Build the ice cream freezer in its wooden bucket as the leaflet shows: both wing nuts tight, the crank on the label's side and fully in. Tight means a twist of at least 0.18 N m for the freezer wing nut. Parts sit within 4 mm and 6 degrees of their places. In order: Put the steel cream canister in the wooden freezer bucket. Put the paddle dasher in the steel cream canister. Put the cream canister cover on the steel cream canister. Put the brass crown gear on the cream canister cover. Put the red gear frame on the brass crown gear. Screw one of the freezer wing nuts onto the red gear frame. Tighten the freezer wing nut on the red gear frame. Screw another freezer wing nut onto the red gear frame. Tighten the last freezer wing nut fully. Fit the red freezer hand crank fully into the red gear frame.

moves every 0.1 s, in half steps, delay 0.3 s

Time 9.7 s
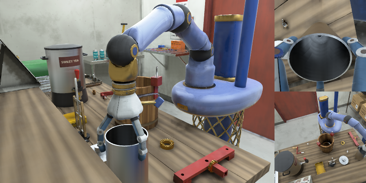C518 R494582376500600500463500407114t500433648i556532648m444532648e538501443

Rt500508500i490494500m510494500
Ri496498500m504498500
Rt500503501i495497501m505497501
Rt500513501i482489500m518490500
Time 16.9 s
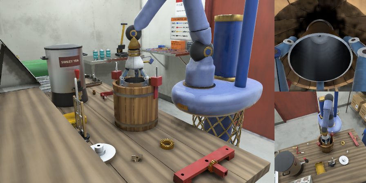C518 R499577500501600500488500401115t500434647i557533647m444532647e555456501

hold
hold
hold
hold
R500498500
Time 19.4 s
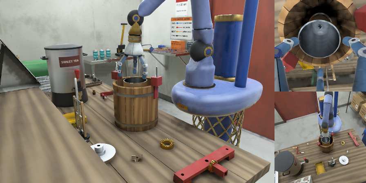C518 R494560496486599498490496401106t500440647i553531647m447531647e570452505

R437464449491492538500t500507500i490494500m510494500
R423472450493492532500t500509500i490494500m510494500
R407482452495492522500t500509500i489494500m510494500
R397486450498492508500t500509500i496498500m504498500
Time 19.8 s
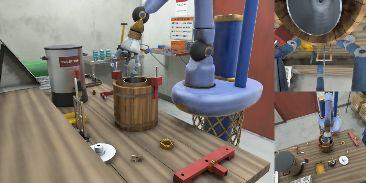C518 R482553486461591491497489401083t500445647i541523647m459523647e574452506

R395488448502490494500t500512500i495498500m505497500
R401488450506490480500t500512500i497498500
R409490452509492470500t500505499i491495498m509495498
R421490458509494466500t500501500i498499500m502499500
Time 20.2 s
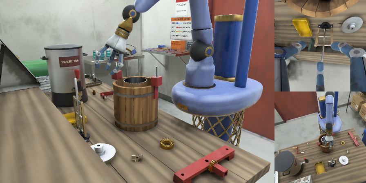C518 R462549475456589488503488401062t500458647i533519647m467519647e560455499

R431492462511496464500t500503499i497498499m503498499
R439494467511496464500t500511498i491495497m509495497
R445498471511496464500t500501500i501500500m499500500
R458504479507496472500t500498501i504502501m496503501
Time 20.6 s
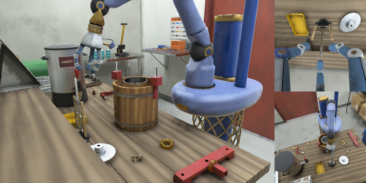C518 R446547467479597494506495400050t500464646i527516646m473516646e536466490

R474508487504498482500
R490506494502498492500
hold
R500500500500500500500
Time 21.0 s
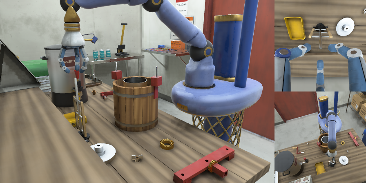C518 R438548462499600499507499400049t500466646i528516646m472516646e517484484

hold
hold
R500510502t500503500i498499500m501499500
R502524502t500508500i494496500m506496500
R500546500t500512500i490495500m509494500
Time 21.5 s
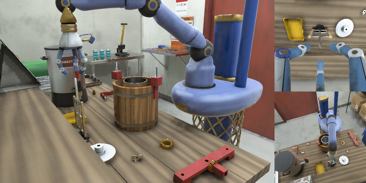C518 R437548462500600500508500400051t500466647i529516646m471517646e516486484

R500564500t500512500i490495500m510494500
R500582500t500502500i498499500m502499500
R500586500t500505498i493496498m507496498
R500576500t500502500i497498500m503498500
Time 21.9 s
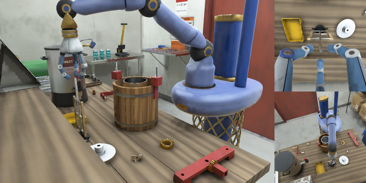C518 R437559462500600500508500400029t500479647i519512646m480512646e516487483

R500560500t500504499i497498499m503498499
R502540500t500507498i493496497m507496497
R502524500t500499500i500500501m500500501
R500510500t500502499i496498499m504498499
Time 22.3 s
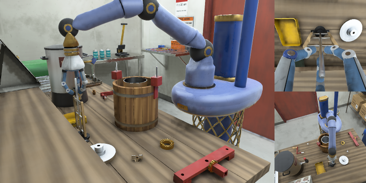C518 R438574462501600500508500400021t500482646i516509645m483509645e513490482

Rt500497502i503502502m497502502
R500500500
hold
Rt500502500i499499501m501499501
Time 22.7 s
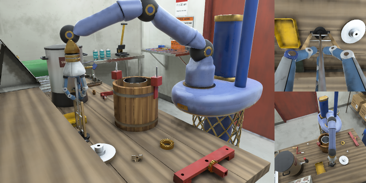C518 R437576462500600500508500400016t500483645i513508645m486508645e513491482

Rt500505500i497498500m503498500
Rt500505500i496497500m504498500
Rt500505500i496497500m504498500
Rt500504500i496498500m504498500
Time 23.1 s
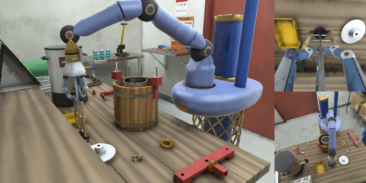C518 R438576462500600500508500400018t500484647i514509647m485509647e513490482

Rt500501500i499499500m502499500
Rt500504498i495497497m505497497
Rt500507497i491495495m509495495
Rt500509495i488494493m511493493
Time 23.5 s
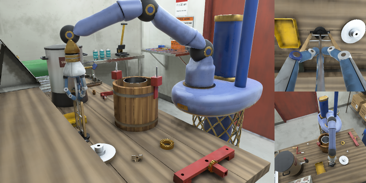C518 R438576462500600500508500400007t500489646i510505646m489506646e513490482

Rt500509495i488493493m512493493
hold
Rt500508496
hold
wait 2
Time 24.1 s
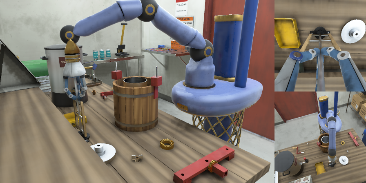C518 R438576462500600500508500400005t500490646i509505646m490506646e513490482

hold
R500496500
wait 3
R500488500
R502472500
R508448504e516480496
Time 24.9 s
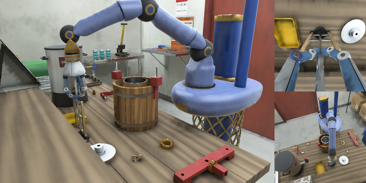C518 R437576462500600500508500400005t500490646i509505646m490506646e513490482

R516428510e526466501
R538418521502502500500e544442511
R555414533504504502500
R565414538506506502500
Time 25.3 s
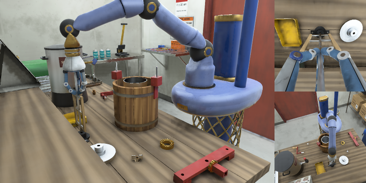C518 R439567463500600500508500400005t500490646i509505646m490506646e516486482

R565410538506506500500
R561408533504506500500
R559404531504506500500
R559402529506506500500i488495494m511494494
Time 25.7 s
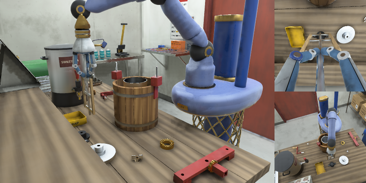C518 R451549470498600502504503400005t500490646i509505646m490505646e530471487

R557404527506506500500
R565410530506508500500
R575422534504508500500
R585442540504508500500
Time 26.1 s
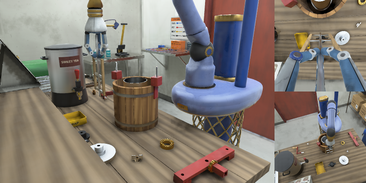C518 R465527477496600506499506400005t500490646i509505646m490506646e544461492

R595460546506508502500
R601478552506508502500t500507496i490495494m510495494
R601490554506508502500
R589498550506508500500
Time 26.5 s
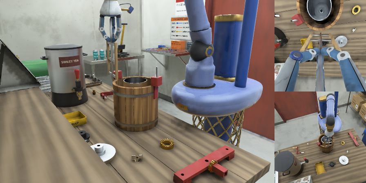C518 R480517484495600508494508401005t500490646i509505646m490506646e562454499

R575504542506506500500
R547512525504504498500
R524518513502502498500t500508496i489494493m511494494
hold
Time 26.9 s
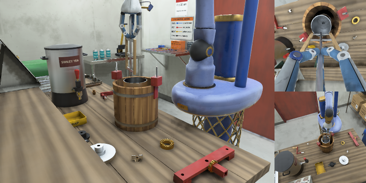C518 R499516494493599512489511401005t500490646i509505646m490506646e581452510

R500504500
hold
hold
hold
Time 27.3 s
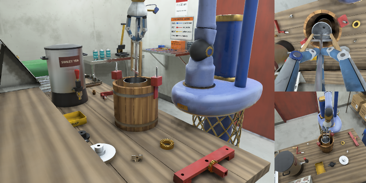C518 R502519496494599512488512401005t500490646i509505646m490506646e584452511

R500508502502500502500
R498520502502500504500
R498530502504500506500
R498532500504500506500
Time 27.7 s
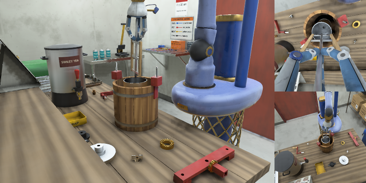C518 R501519496494599513488512401005t500490646i509505645m490506646e584452511

R500528496
R502522494500500502500
R502518498496500500500
R500518504492500498500
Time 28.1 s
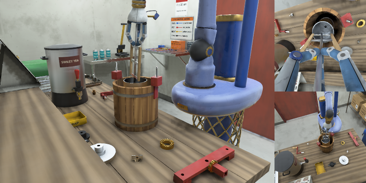C518 R501526496490598515487514402005t500490646i509505645m490506646e584452511

R494522512490500496500
R490530518488500496500
R490540520488500496500
R494548520490500496500
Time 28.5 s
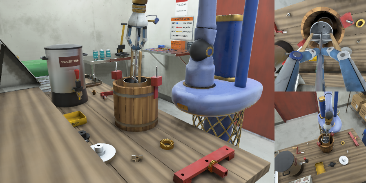C518 R500531497492599510488509401005t500490646i509505645m490506646e583452511

R494560514492500496500
R496572510
R498582504498500500500
R500584502
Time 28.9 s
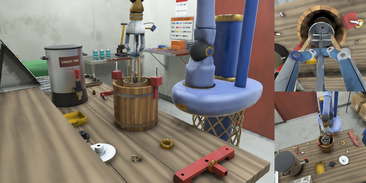C518 R499541500495600503488503401005t500490646i509505645m490506646e578452509

R500580500
R500572500
R500552500
R500530502
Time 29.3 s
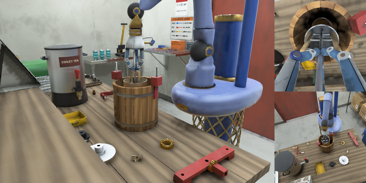C518 R499560500496600502488502401005t500490646i509505645m490506646e570452505

R502514502
hold
R500498500
hold
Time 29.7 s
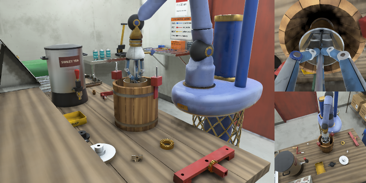C518 R499566500495600502488502401005t500490646i509505646m490506646e565453503

R500498500
R502504500
R502512498
R502518498
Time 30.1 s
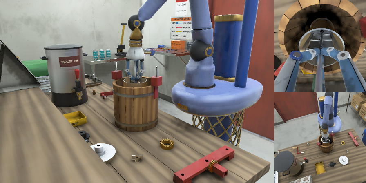C518 R499566500495600502488502401005t500490646i509505646m490506646e566453503

R500518498
R500518500
R500514502
R500508502
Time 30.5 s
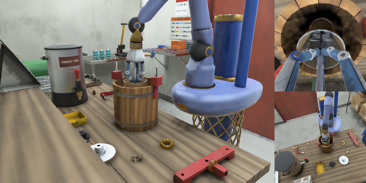C518 R499570500496600502488502401005t500490646i509505645m490506646e563454502

R500502500
hold
hold
Rt500506497i492496496m509496495
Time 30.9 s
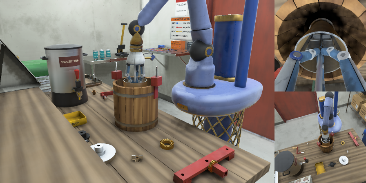C518 R499572500495600502488502401005t500490646i509505645m490506646e562454502

R500498500t500502499i497499499m503499499
Rt500499500i501500500m499500500
R500496500t500499500i501500500m499500500
R500486500t500498500i501501500m498501500
R500472500t500498500i502501500
R500448500t500494500i505503500m495503500
R498426500t500488500i510506500m491506500
R496408498t500484500i514508500m486508500
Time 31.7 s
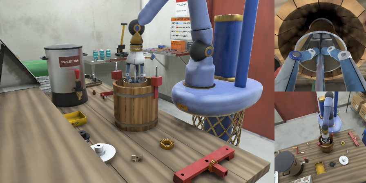C518 R499570500495600502488502401009t500488646i511506646m488507646e564453503

R490410490500500504500t500482500i516510500m484509500
R463448463496500514500t500482500i517510500m483510500
R437494439493500526500t500482500i517510500m483510500
R424522424489500530500t500482500i517510500m484510500
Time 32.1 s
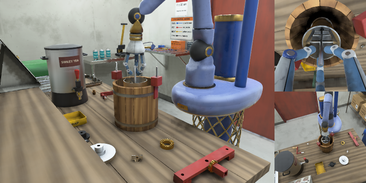C518 R498552499494600502488501401041t500471646i524514646m475514646e574452507

R426528420487500530500t500485500i514508500m487508500
R430532418485500528500
R432534414485498526500
R440536411485498522500
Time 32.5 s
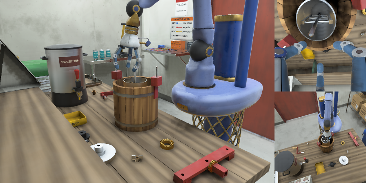C518 R486552487478598497488494401082t500451646i542524646m458525647e568453503

R450540405486498516500
R466546401488498508500
R478552399490498502500
R488558402492498494500
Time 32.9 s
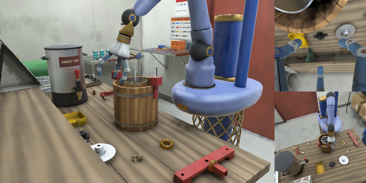C518 R472559469463592488491484402095t500444646i548528646m452528646e558456495

R494564404496498488500
R494574410502498482500
R490580414507500476500
R486586422511500472500
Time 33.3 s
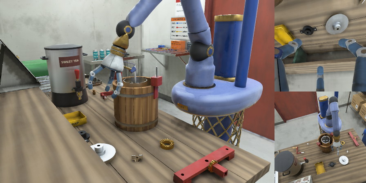C518 R468570449465592483491478403095t500444646i548528646m452528646e546462484

R482588432515500470500e432596422
R481586448517500470500e438602431
R485578464515498472500
R490558482510500480500
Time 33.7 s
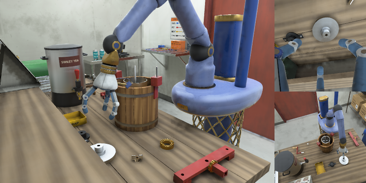C518 R466587432482598489488487402095t500444646i548528646m452528646e532479468

R496538494506500490500
R500518498
hold
hold
